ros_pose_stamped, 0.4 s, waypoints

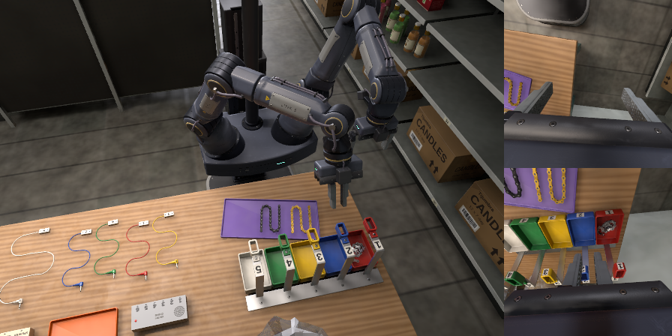R 556 82 176, 44 -2 -90, 6 100 1, 18. L 388 255 154, 0 0 -100, 0 100 0, 110. Camera 980 -253 937, -61 15 -78, 26 97 -2
right_pose: {position: {x: 0.5564, y: 0.0820, z: 0.1763}, orientation: {x: 0.028, y: 0.973, z: -0.003, w: 0.228}}
right_gripper: {position: 0.0184}
left_pose: {position: {x: 0.3878, y: 0.2553, z: 0.1545}, orientation: {x: 0.000, y: -1.000, z: 0.000, w: 0.001}}
left_gripper: {position: 0.1100}

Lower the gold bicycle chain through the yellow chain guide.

right_pose: {position: {x: 0.5214, y: -0.0157, z: 0.0600}, orientation: {x: 0.142, y: 0.990, z: 0.000, w: 0.012}}
left_pose: {position: {x: 0.3879, y: 0.2553, z: 0.1545}, orientation: {x: 0.000, y: -1.000, z: 0.000, w: 0.000}}
